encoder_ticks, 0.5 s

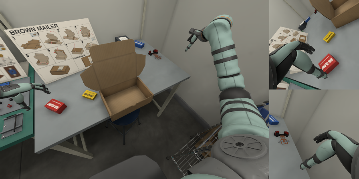R joints 41 65 14 87 64 -97 72, 592 -568 1036, 36 0 -93, 69 -68 26, 79, tips 13 -6 104, 18 85 105, 3 85 105. L joints 78 87 -68 115 105 -47 15, 519 234 926, 5 -4 -100, -71 70 -6, 73, tips 12 4 105, 18 -83 105, 4 -82 105. Torso joints 183. Base. Head -22 40. Camera 176 -32 1294, 56 -29 -77, -37 -93 8
2510,2791,2207,3042,2780,949,2871,79,13,-6,104,18,85,105,3,85,105,2931,3039,1278,3355,3240,1512,2218,73,12,4,105,18,-83,105,4,-82,105,183,0,0,2048,1797,2502

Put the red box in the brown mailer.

2511,2791,2207,3041,2781,948,2871,79,13,-6,104,18,85,106,3,85,105,2921,3042,1285,3297,3293,1502,2159,75,12,5,105,18,-83,105,4,-83,105,183,0,0,2048,1797,2502
